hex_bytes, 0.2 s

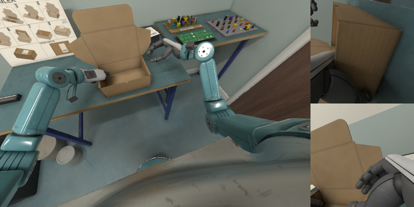R -18 301 426, -87 45 -19, -32 -21 93, 26, tips 15 27 124, 21 67 126, 4 68 126. L -287 416 399, -21 78 59, -92 4 -39, 4, tips 14 -38 123, 20 -57 124, 5 -58 125. Base. Camera 1219, 0 86 51, 100 0 0

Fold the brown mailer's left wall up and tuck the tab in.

800800800800800800BAB800800800800800800800800800800800800800800800FFF7EE85282D8027C881B8057E280C8E6959805
